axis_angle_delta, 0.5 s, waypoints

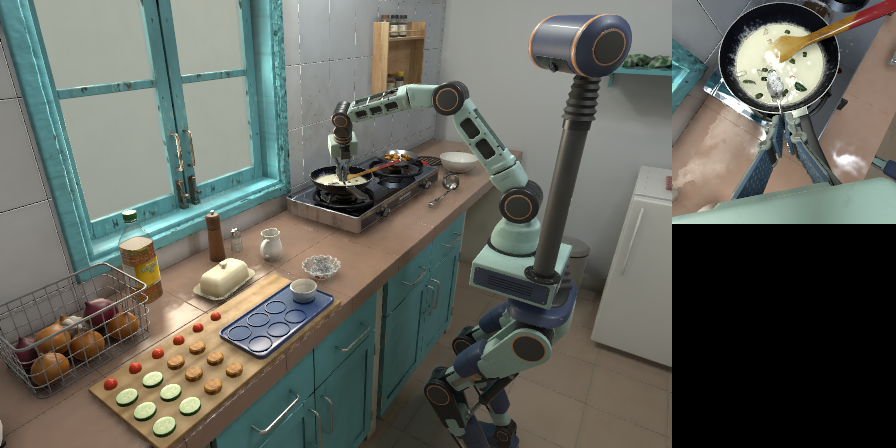R 677 -39 219, 25 -38 -89, -72 -69 9, 6. Base. Camera -195 1278 750, 51 -75 -42, -83 -57 0

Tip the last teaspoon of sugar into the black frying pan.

position: 1.3 -2.7 -0.5; rotation: -0.31 -0.82 0.49 0.5; gripper: 0.0
base: 0.0 0.0 0.0
